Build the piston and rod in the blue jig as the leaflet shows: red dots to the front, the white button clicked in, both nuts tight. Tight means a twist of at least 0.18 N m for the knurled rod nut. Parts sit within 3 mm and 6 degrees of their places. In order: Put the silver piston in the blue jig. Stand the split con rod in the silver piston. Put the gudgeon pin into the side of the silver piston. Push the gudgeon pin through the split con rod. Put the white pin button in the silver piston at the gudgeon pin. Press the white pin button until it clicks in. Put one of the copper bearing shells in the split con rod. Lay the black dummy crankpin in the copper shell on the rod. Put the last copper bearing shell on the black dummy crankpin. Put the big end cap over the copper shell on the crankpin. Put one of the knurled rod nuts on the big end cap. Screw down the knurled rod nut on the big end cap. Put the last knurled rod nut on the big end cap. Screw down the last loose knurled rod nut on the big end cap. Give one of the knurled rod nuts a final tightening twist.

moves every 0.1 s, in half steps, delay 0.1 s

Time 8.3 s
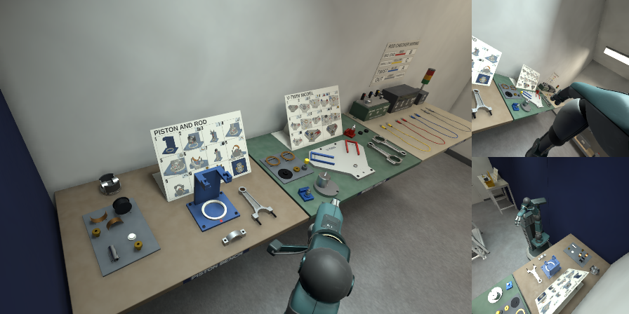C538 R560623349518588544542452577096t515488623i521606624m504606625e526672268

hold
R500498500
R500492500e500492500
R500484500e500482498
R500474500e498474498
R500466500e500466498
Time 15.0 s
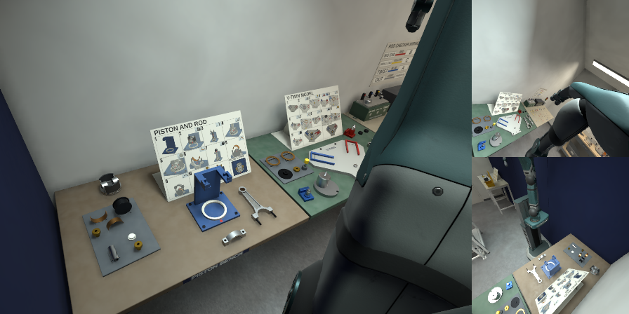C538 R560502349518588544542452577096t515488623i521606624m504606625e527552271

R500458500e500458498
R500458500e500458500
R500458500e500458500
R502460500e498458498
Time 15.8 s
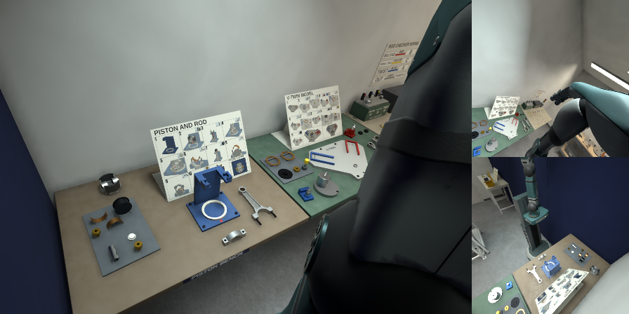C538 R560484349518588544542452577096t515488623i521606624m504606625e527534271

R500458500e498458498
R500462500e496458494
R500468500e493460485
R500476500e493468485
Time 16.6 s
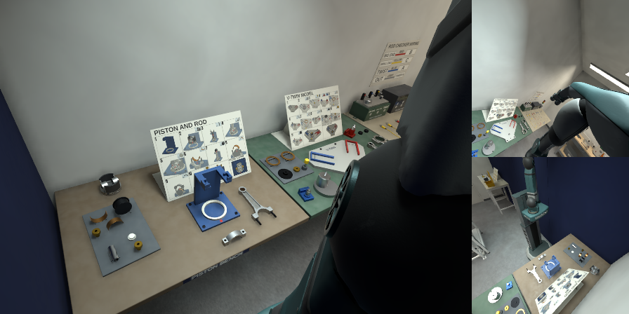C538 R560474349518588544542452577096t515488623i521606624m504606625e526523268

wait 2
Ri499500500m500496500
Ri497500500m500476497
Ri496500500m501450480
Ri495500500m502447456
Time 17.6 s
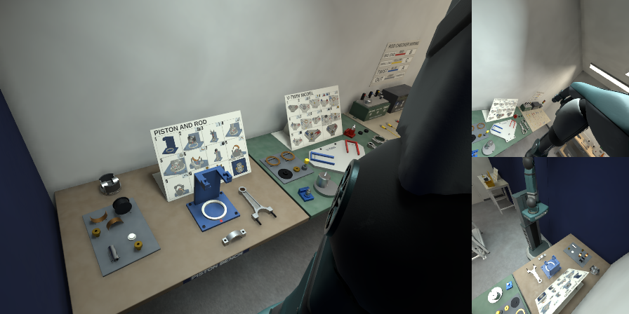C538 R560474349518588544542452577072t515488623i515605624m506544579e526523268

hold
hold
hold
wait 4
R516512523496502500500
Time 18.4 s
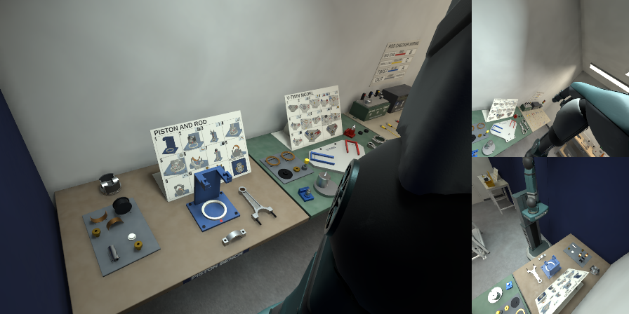C538 R560474349518588544542452577072t515488623i515605624m507544575e526523268

R534526547492502501500
R555538565490506501500
R571542568488508499500
R580546557488510499500
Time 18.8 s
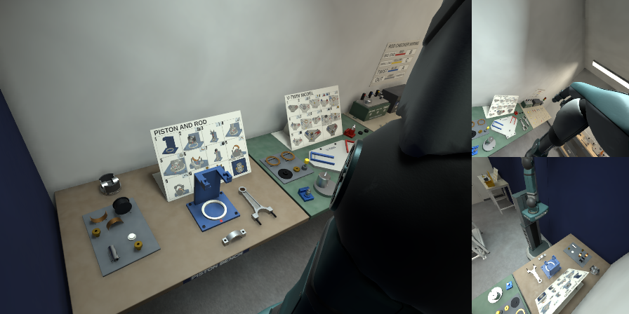C538 R569480359519590539544457579072t515488623i515605624m507544575e529521275

R585550543490512499500
R584560533490512497500
R578570526490510495500
R568580524493506493500
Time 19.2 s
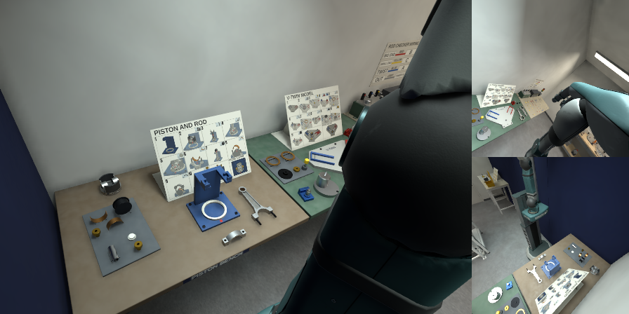C538 R586492368522593529550463578072t515488623i515605624m507544575e530521280

R559588521493504493500
R551594520492502495500
R542598523492500495500
R536600527494498496500
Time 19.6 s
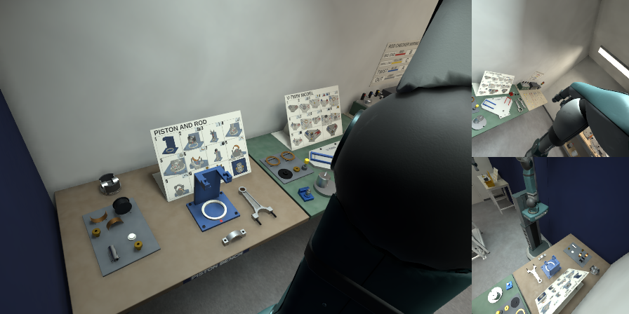C538 R597511373526594524550466579072t515488623i515605624m507544575e528521277

R530602526494496496500
R524602526494496496500
R520602528494496496500
R518602530494494496500
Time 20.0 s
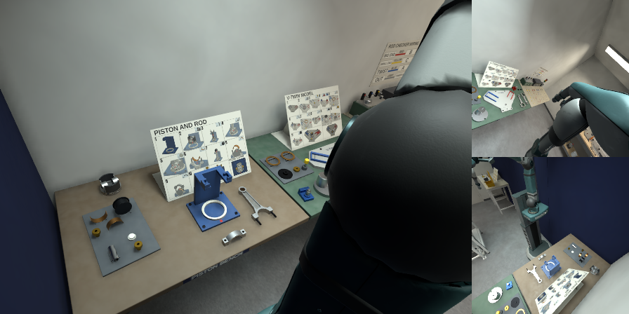C538 R604533378528594520547468582072t515488623i515605624m507544575e527521276

R516602531494494496500
R514604531494494498500
R513604533494494498500
R511604533496494496500
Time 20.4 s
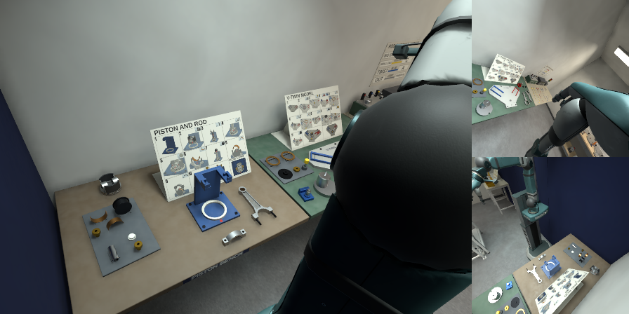C538 R607554385529594517543471586072t515488623i515605624m507544575e530521280

R509604533496494496500
R508596531496494498500
R508584529496494498500
R505552516
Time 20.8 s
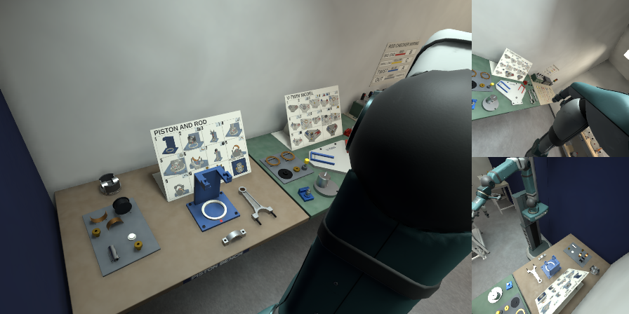C538 R609576391531594516538473588072t515488623i515605624m507544575e535521286

R500518506
hold
hold
hold
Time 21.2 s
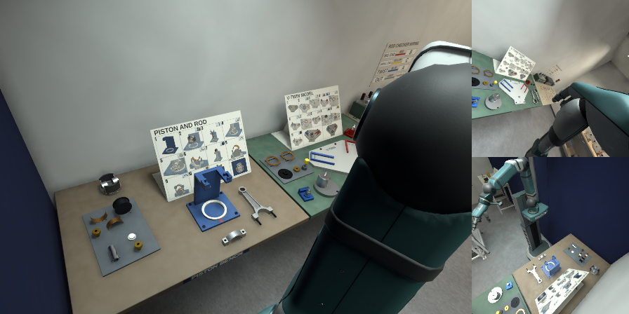C538 R609580393531594516537473589072t515488623i515605624m507544575e535521287

R502500500
hold
hold
R502500500
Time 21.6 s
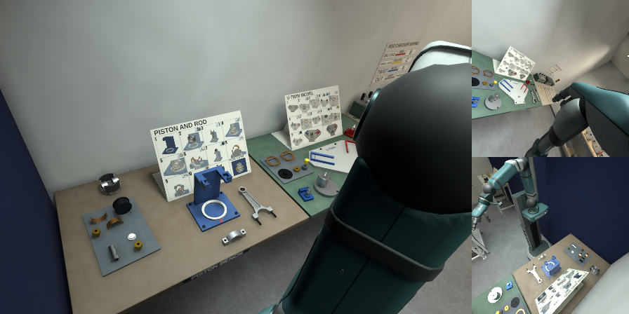C538 R610580393531594516537473589072t515488623i515605624m507544575e535521287

hold
hold
hold
hold
hold
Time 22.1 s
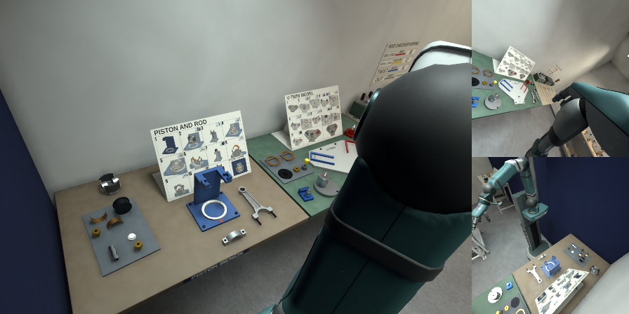C538 R610580393531594516537473589072t515488623i515605624m507544575e535521287

hold
B501500500
B509500500
B522500500
B538500500
B550500500
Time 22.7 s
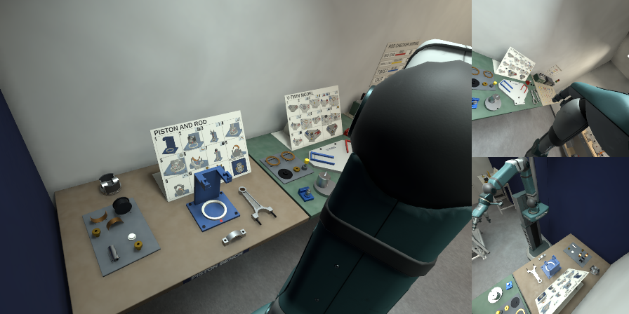C538 R607580397531594516537473589072t515488623i515605624m507544575e530521293

B556500500
R500500500498500500500 B557500500
B552500500
B542500500
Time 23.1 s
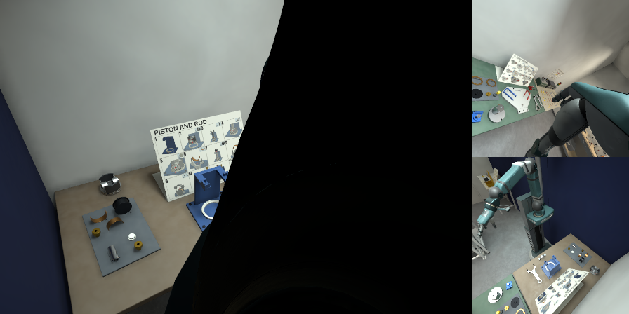C538 R591580415531594515537473589072t515488623i515605624m507544575e515521311

B528500500
B513500501
B503500504
B499500510
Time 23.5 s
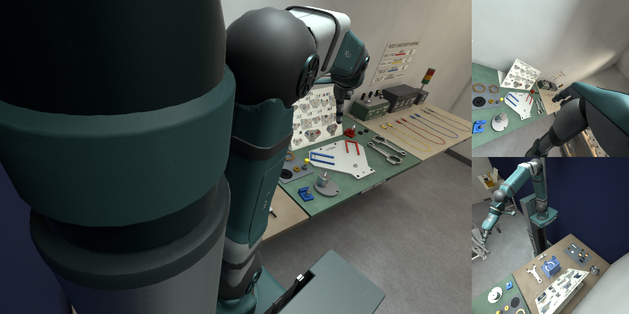C538 R584580423531594515537474589072t515488623i515605624m507544575e510521317

B499500518
R496500504 B500500527
R498500502 B500500534
B500500541
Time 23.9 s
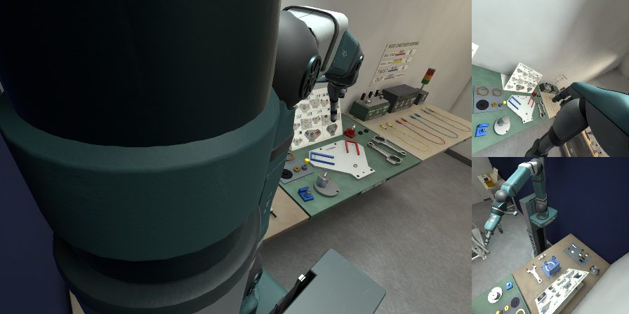C538 R576580426530594517531473591072t515488623i515605624m507544575e509521316

R500500500 B500500547
B500500554
R498500502 B500500559
R498500500 B500500565
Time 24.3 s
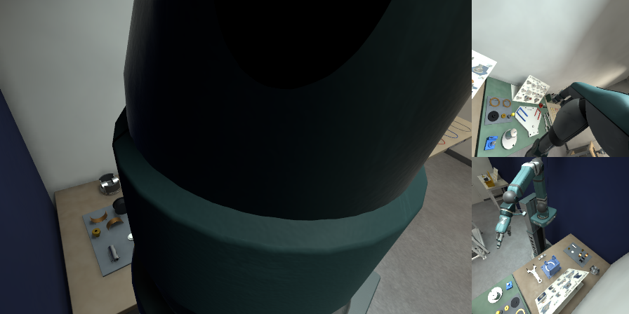C538 R558580434527594521518473595072t515488623i515605624m507544575e507521315

B500500570
B500500574
B500500577
R498500500500500500500 B500500580
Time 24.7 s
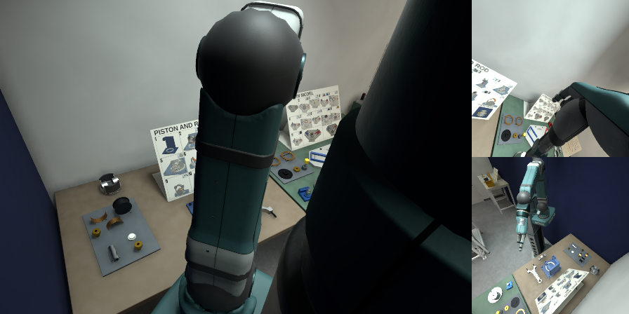C538 R529580439522594526498473596072t515488623i515605624m507544575e504521312

B500500583
B500500585
B500500586
B500500586
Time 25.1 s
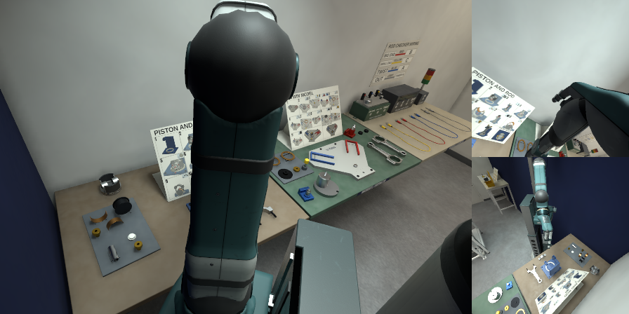C538 R495580438515594531474473593072t515488623i515605624m507544575e502521308

B500500586
B500500584
B500500583
B500500581
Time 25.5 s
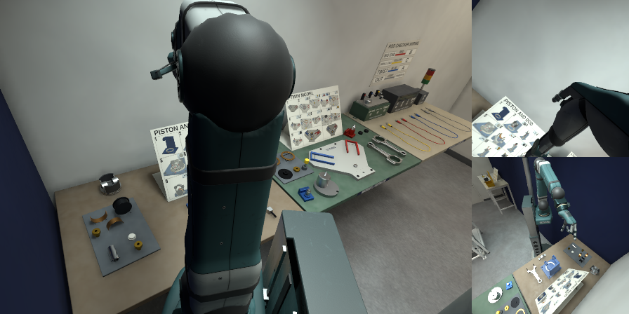C538 R462580428507594534452473584072t515488623i515605624m507544575e501521304

B500500577
B500500573
B500500568
B500500564
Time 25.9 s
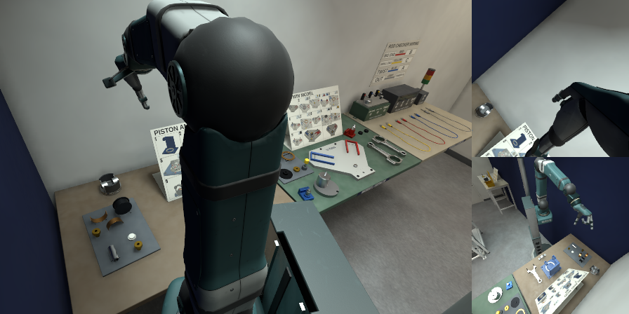C538 R435580413499594534434473571072t515488623i515605624m507544575e501521301

R500498500 B500500558
B500500552
R500500502 B500500545
B500500539
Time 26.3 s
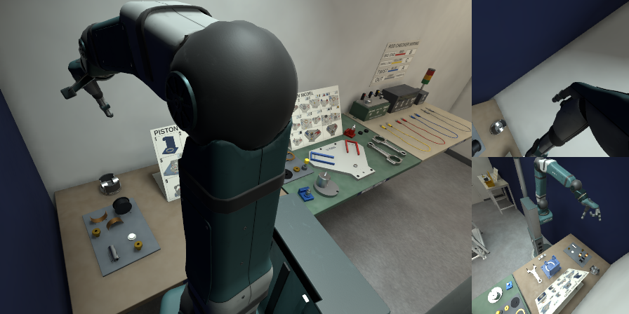C538 R418580398493594534424473559072t515488623i515605624m507544575e501521298

B500500532
R500500500 B500500524
B500500516
R502500500 B500500509
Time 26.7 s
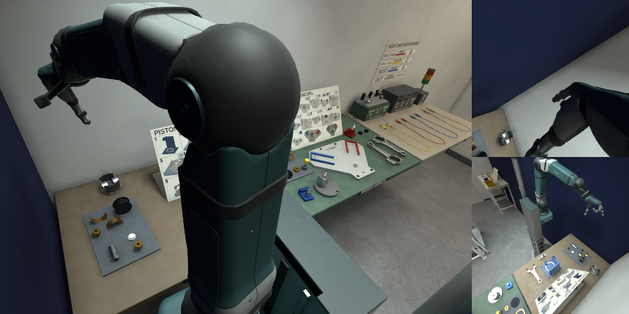C538 R410580389491594533419473552072t515488623i515605624m507544575e501521297

B496500503
B486500500
B476500499
B476500499
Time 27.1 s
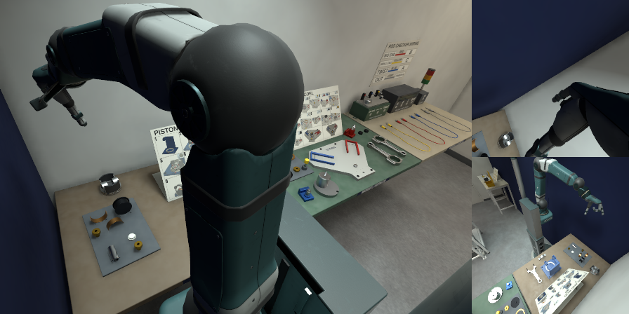C538 R412580389491594533418474551072t515488623i515605624m507544575e506521300

B486500499
hold
hold
R498500500
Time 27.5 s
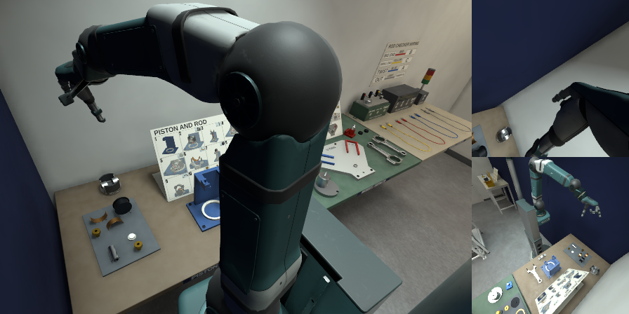C538 R417580392490594533418473551072t515488623i515605624m507544575e509521302

hold
hold
hold
hold
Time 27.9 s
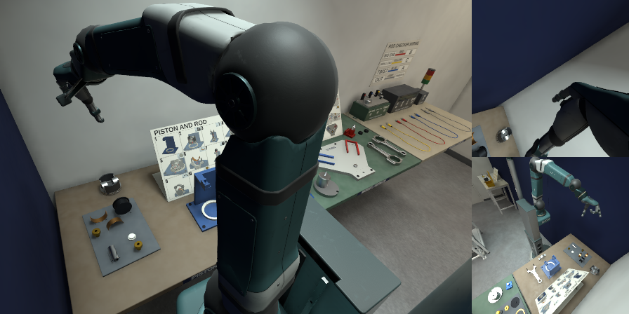C538 R417580393490594533418473551072t515488623i515605624m507544575e509521302

hold
hold
hold
hold
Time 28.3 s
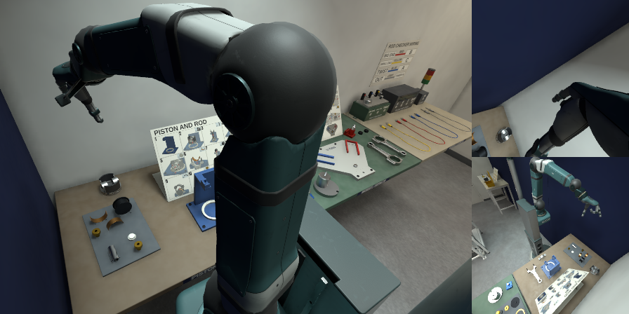C538 R417580393490594533418473551072t515488623i515605624m507544575e509521302

hold
hold
hold
hold
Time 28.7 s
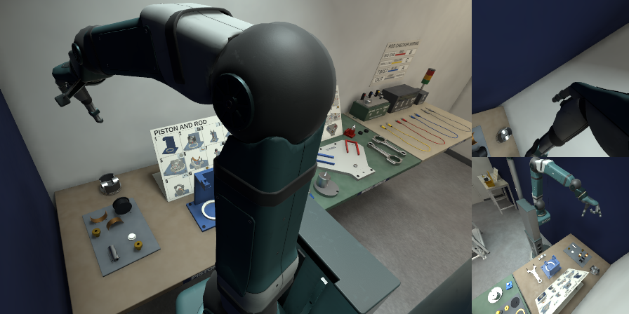C538 R417580393490594533418473551072t515488623i515605624m507544575e509521302

hold
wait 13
R493526515500500498500
R483554533502500496500
R474578546502498494500
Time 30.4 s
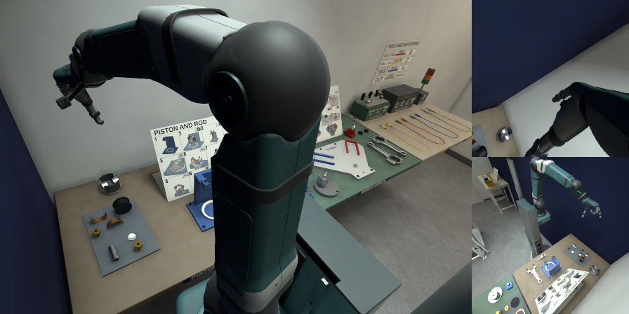C538 R416585396492594534418474551072t515488623i515605624m507544575e506521305

R472588552505498492500
R474594552505496492500
R474596550507494491500
R474596552507494491500
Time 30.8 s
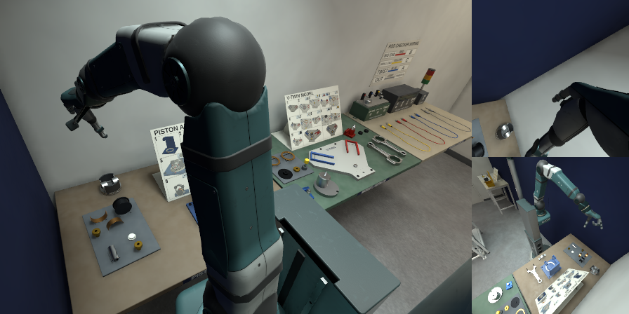C538 R410604407496593536415478548072t515488623i515605624m507544575e494525318

R474598552505494488500
R474596552505492488500
R474596552505492488500
R474596552505494490500
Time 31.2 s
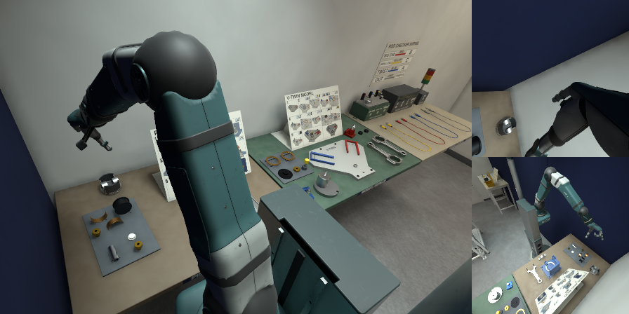C538 R405625418503592539411485543072t515488623i515605624m507544575e481534332

R474594552505494490500
R474594554505494490500
R474594554505494490500
R474594554503494492500
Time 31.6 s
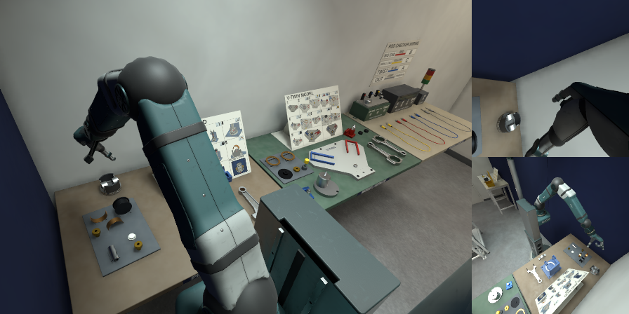C538 R399645429508591541408490538072t515488623i515605624m507544575e471548346

R473594556503496492500
R473594556503496492500
R474594554503496492500
R474594552502496494500
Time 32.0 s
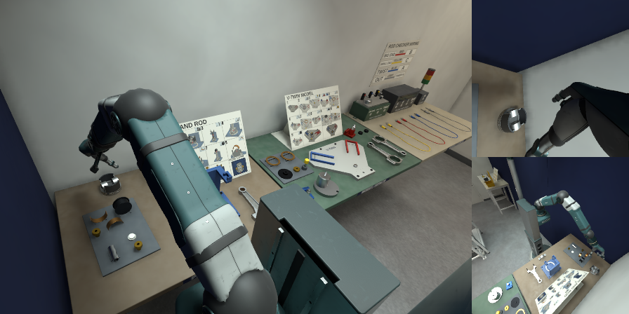C538 R394665441512590542407496536072t515488623i515605624m507544575e463567357

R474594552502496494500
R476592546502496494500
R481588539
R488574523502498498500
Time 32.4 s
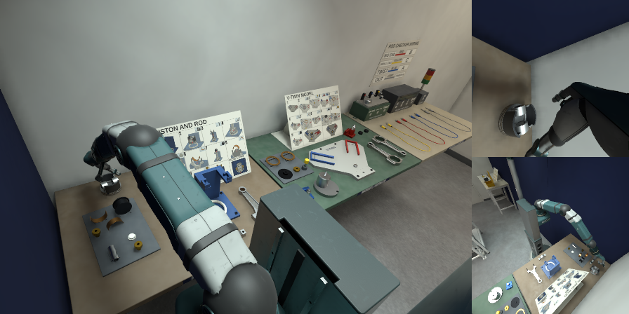C538 R390685451515589543406500533072t515488623i515605624m507544575e458591364

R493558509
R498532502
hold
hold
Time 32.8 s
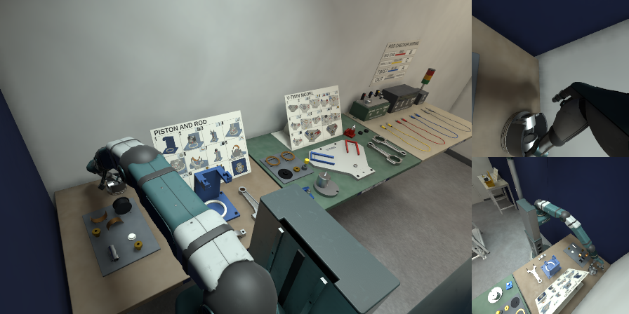C538 R389693452515589543406500533072t515488623i515605624m507544575e458600364

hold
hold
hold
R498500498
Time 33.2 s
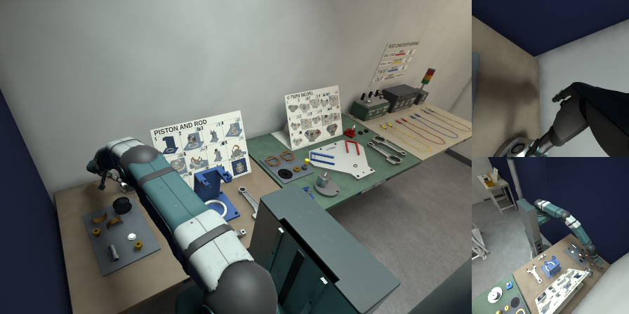C538 R389693452515589543406500533072t515488623i515605624m507544575e458600364

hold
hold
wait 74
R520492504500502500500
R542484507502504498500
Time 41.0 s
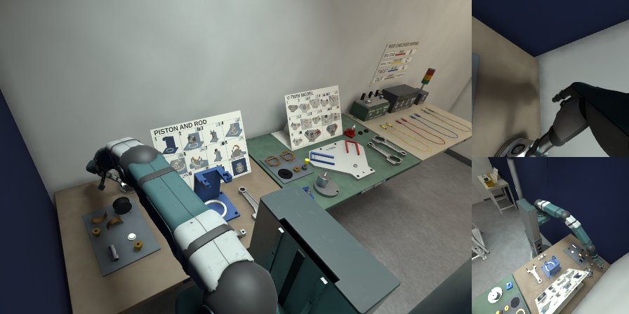C538 R389693452515589543406500533072t515488623i515605624m507544575e458599365

R559478513504504498500
R569480516504506498500
R567486517504506498500
R555494516502506498500
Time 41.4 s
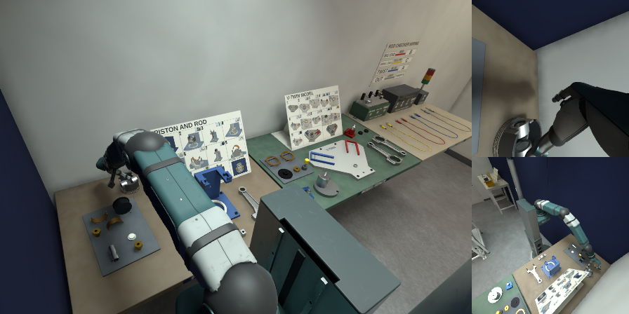C538 R402689455517587545407500536072t515488623i515605624m507544575e463588366

R533514511
R512528505
R502524500
hold
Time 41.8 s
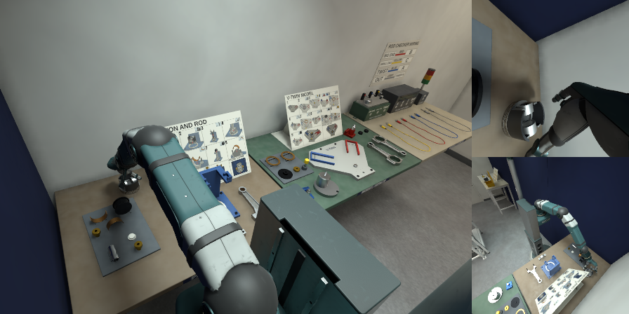C538 R407692457519587545408500538072t515488623i515605624m507544575e465590368

hold
R502500500
hold
hold
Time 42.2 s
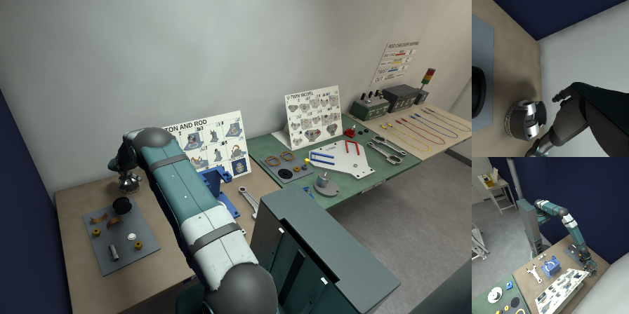C538 R408693457519587545408500538072t515488623i515605624m507544575e465590368

hold
hold
hold
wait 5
R500516500
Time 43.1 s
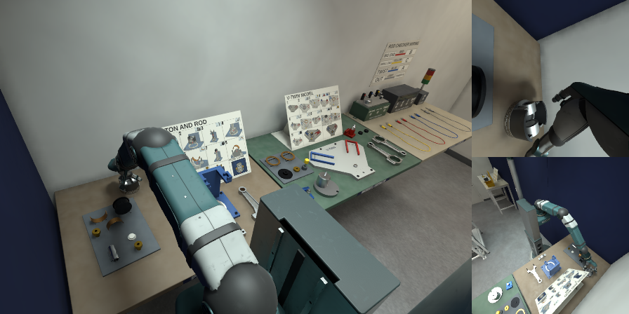C538 R408693457519587545408500538072t515488623i515605624m507544575e465590368

R498530498502500500500
R498534498
R498528500
R500522500
